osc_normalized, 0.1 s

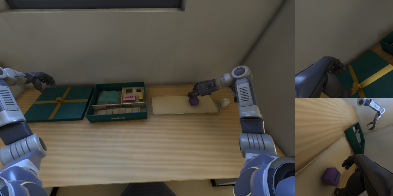R 563 -331 918, 42 5 -91, -12 99 0, 63, tips 15 8 125, 24 86 126, 7 86 125, -10 40 66, -21 39 60. L 598 518 994, 13 0 -99, -99 1 -13, 50, tips 15 -14 124, 21 -79 125, 4 -79 125, -13 -79 122, -27 -82 109. Base. Camera 113 -4 1414, 67 -4 -74, -5 -100 0

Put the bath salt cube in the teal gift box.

[0.007, 0.002, -0.022, 0.000, 0.000, 0.000, -0.32, 0.000, 0.000, 0.000, 0.000, 0.000, 0.000, 0.000, 0.000, 0.000, 0.000, 0.000, 0.000, 0.000, 0.000, 0.000, 0.000, 0.000, 0.000, 0.000, 0.000, 0.000, -0.04, 0.000, 0.000, 0.000, 0.000, 0.000, 0.000, 0.000, 0.000, 0.000, 0.000, 0.000, 0.000, 0.000, 0.000, 0.000, 0.000, 0.000, 0.000]
